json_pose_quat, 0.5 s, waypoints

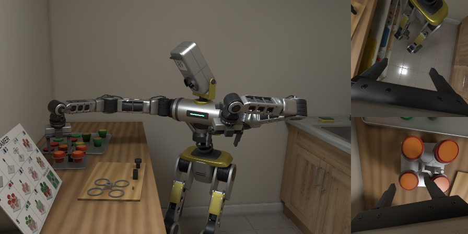R 508 -535 94, -11 -13 -99, -77 64 1, 74. L 329 199 205, -35 -24 -91, -58 82 0, 110. Base. Camera 1490 522 607, -88 -41 -24, -43 90 4
{"right": {"position": [0.508, -0.535, 0.094], "rotation": [0.079, 0.424, -0.902, 0.034], "gripper": 0.074}, "left": {"position": [0.329, 0.199, 0.205], "rotation": [0.207, 0.296, -0.930, 0.065], "gripper": 0.110}, "base": [0.000, 0.000, 0.000]}

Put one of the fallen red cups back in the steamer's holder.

{"right": {"position": [0.469, -0.564, 0.217], "rotation": [0.079, 0.426, -0.901, 0.034]}}
